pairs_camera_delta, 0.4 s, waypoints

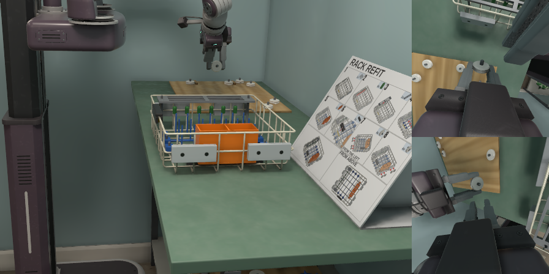R 6 -255 1599, -11 49 87, 13 87 -48, 20. L 32 -230 1672, 1 100 -1, -98 0 -19, 34. Base. Camera 459, 4 -95 -31

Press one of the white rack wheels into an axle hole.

R: position x=+43 y=+44 z=-117 rotation rx=-10.9 ry=+2.3 rz=-3.8 | L: position x=+61 y=+102 z=-39 rotation rx=+17.4 ry=-0.4 rz=+2.5 grip=-34 | base forward=+0 left=+0 turn_left=+0.0
